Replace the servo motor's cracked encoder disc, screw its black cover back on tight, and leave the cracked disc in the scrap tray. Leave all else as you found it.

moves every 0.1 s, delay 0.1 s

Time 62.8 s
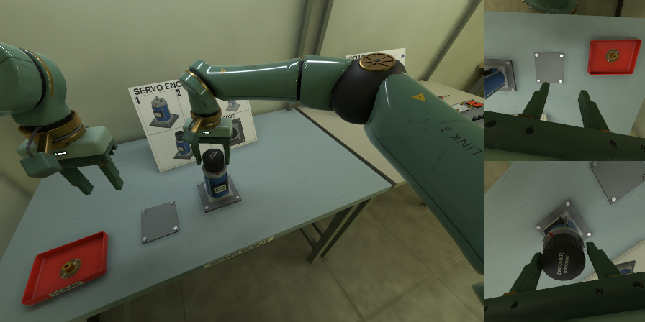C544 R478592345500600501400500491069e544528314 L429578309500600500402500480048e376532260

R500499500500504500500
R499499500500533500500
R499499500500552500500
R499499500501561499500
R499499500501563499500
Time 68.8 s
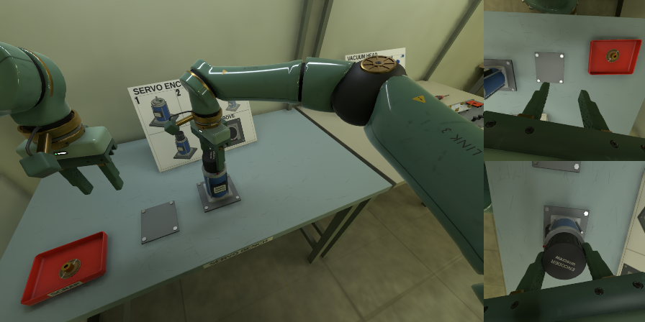C544 R478592345499600501442499581057e544529315 L429577309500600500402500480048e376532260

R498500499499562498500
R498500500499562499500
R498500500499562499500
R498500500499562499500
R498500500499563499500
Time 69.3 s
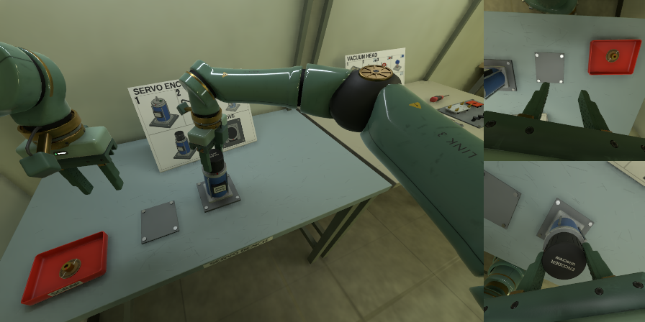C544 R478592345500600501547499588057e545532315 L429577309500600500402500480048e376532260

R498500500499563499500
R498500500499562499500e499509500
R498500501500562499500
R499500501500562499500
R499500501500562499500
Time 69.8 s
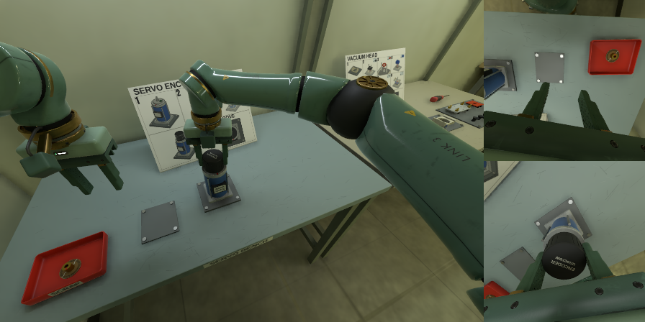C544 R478592345499600501600501496057e545535316 L429577309500600500402500480048e376532260

R499500501500561498500
R499500501500552498500e495509500
R499500501499539498500
R499500500499523498500
R499500500
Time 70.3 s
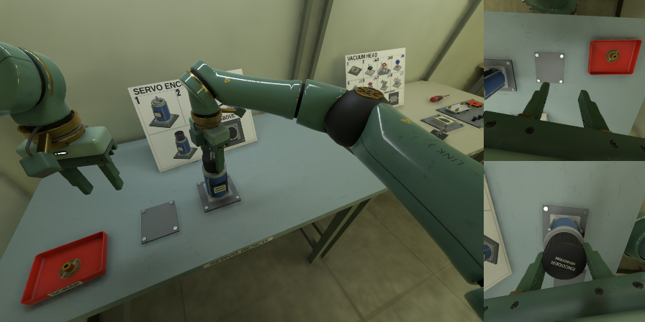C544 R478592345499600501564502423057e545539316 L429577309500600500402500480048e376532260

hold
hold
R499500500498506499533
hold
hold
